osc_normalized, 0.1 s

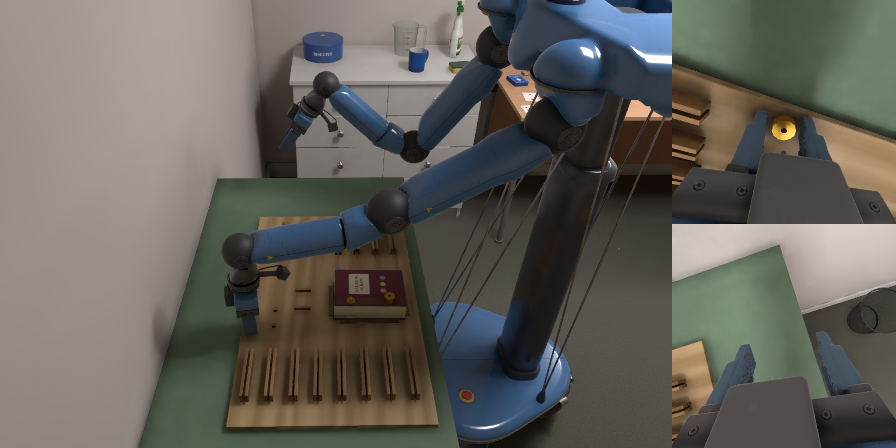R 648 -296 165, 54 -7 -84, -14 -99 0, 70. L 709 313 29, 0 0 -100, 17 -99 0, 38. Base. Camera 525 1143 973, -1 -79 -62, -100 2 0

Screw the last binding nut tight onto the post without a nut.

[0.000, 0.000, 0.000, 0.000, 0.000, 0.000, -0.50, 0.004, 0.001, -0.005, 0.000, 0.000, 0.000, 0.19, 0.000, 0.000, 0.000]
